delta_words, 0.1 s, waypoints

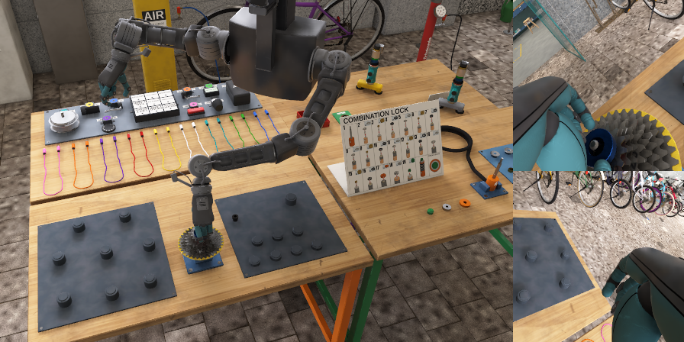R -457 921 1428, 0 100 1, -60 1 -80, 38, tips 15 11 114, 15 83 114, 6 44 74, -10 40 66. L -160 1182 1062, -1 100 -1, -16 1 99, 24, tips 16 -20 107, 16 -74 108, 6 -43 74, -10 -40 66. Base. Camera 1303, 1 65 76, 100 -2 0

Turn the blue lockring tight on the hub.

R away 1 ccw 1 open 1t500500500i500499500m500500500r500500499 L right 2 down 1 ccw 20 close 4t500497499i500502499m500500498r500499498 B500500500
